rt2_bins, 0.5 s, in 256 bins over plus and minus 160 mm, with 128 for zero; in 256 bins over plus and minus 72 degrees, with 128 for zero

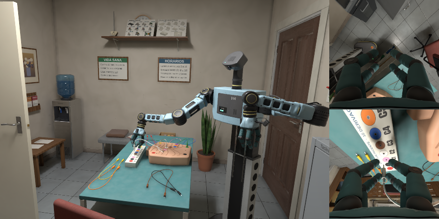R 535 -496 114, 40 21 -89, -50 87 -2, 18, tips 18 -17 131, 19 17 131, -19 10 131, -19 -12 131. L 372 321 348, -1 10 -100, 100 0 -1, 23, tips 19 20 131, 19 -20 131, -19 -20 131, -19 20 131. Base. Camera 1267 847 693, -58 -79 -19, -81 59 2

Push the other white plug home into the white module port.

0 127 127 112 129 129 125 215 128 128 128 128 128 128 128 128 128 128 128 128 128 128 128 128 128 128 201 128 128 128 128 128 128 128 128 128 128 128 128 128 128 128
